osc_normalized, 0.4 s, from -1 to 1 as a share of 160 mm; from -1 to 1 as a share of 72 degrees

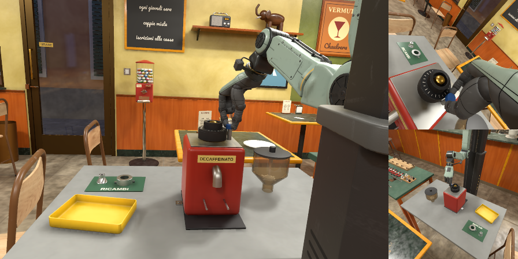R 483 195 274, 0 0 -100, 80 60 0, 8, tips 20 37 148, 21 75 150, 8 53 77, -14 50 68. Camera -325 216 418, 97 11 -21, 12 -99 5

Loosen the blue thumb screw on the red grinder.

[0.002, -0.006, 0.000, -0.004, 0.002, 0.217, 0.90, 0.009, -0.069, 0.019, -0.010, 0.075, 0.020, 0.000, -0.007, 0.007, 0.000, -0.003, 0.002]
